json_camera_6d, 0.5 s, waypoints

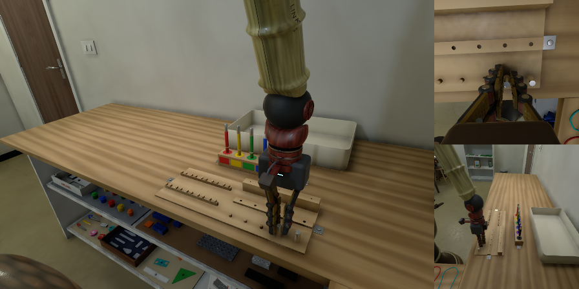R 143 181 547, 7 89 44, 85 18 -50, 11. Base. Camera 436, -7 -90 -44
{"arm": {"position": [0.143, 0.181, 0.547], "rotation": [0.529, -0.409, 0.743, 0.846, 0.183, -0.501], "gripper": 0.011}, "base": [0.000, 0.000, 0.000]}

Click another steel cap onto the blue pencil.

{"arm": {"position": [0.138, 0.107, 0.526], "rotation": [0.529, -0.409, 0.744, 0.846, 0.183, -0.501], "gripper": 0.000}, "base": [0.000, 0.000, 0.000]}
